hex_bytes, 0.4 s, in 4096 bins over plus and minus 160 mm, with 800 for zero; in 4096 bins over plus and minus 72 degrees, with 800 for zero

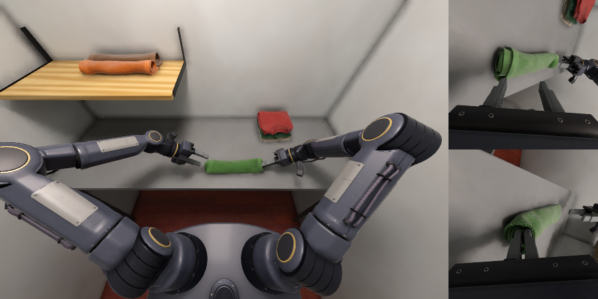R 193 626 392, -83 56 0, -54 -80 -24, 5. L -102 568 381, 77 64 6, 64 -77 7, 56. Base. Head 0 52. Camera 1468, 0 79 61, 100 0 0

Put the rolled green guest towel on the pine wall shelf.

7FF803803800800800FFF7CC85E85E87C7FBBC46CD800800800800800
